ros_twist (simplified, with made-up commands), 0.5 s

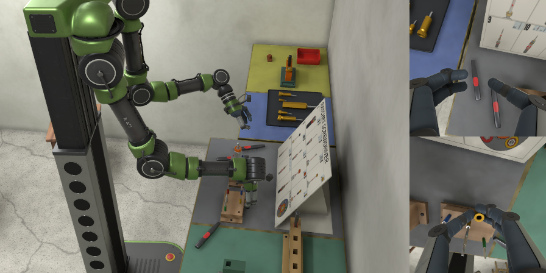R 512 -96 913, 1 1 -100, 19 -98 0, 6, tips 0 -14 145, 12 4 145, -12 14 147. L 522 279 983, 58 0 -82, 0 -100 0, 32, tips 0 25 130, 12 -24 131, -12 -24 131. Base. Camera 424 -1361 2223, -4 78 -62, 100 4 -2

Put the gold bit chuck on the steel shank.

right_twist: {linear: {x: -0.017, y: 0.078, z: 0.188}, angular: {x: 0.14, y: -0.29, z: 0.01}}
right_gripper: {position: 0.000}
right_thumb: {thumb_x: 0.000, thumb_y: 0.000, thumb_z: 0.000}
right_index: {index_x: 0.000, index_y: 0.000, index_z: 0.000}
right_middle: {middle_x: 0.000, middle_y: 0.000, middle_z: 0.000}
left_twist: {linear: {x: 0.000, y: 0.000, z: 0.000}, angular: {x: 0.00, y: 0.00, z: 0.00}}
left_gripper: {position: 0.032}
left_thumb: {thumb_x: 0.000, thumb_y: 0.000, thumb_z: 0.000}
left_index: {index_x: 0.000, index_y: 0.000, index_z: 0.000}
left_middle: {middle_x: 0.000, middle_y: 0.000, middle_z: 0.000}
cmd_vel: {linear: {x: 0.000, y: 0.000}, angular: {z: 0.000}}
